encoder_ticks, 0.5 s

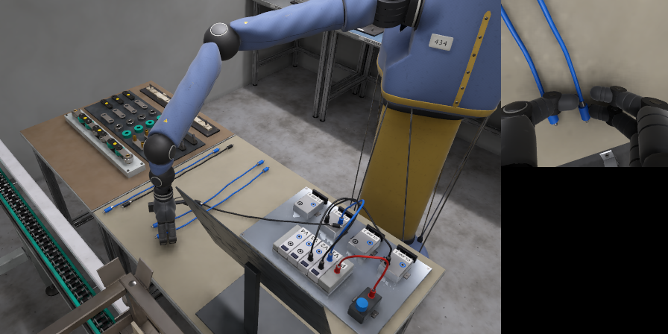R joints 69 64 -93 63 -63 -1 57, 744 -788 2, 6 -4 -100, 84 54 3, 14, tips 0 -19 158, 15 17 159, -15 17 160. Torso joints 870. Base. Camera 1529 -246 1087, -73 -23 -65, -31 95 2
2836,2777,990,2766,1331,2036,2693,14,0,-19,158,15,17,159,-15,17,160,870,0,0,2048

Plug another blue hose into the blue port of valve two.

2835,2777,990,2765,1333,2036,2692,11,0,-20,158,15,8,160,-15,17,160,870,0,0,2048
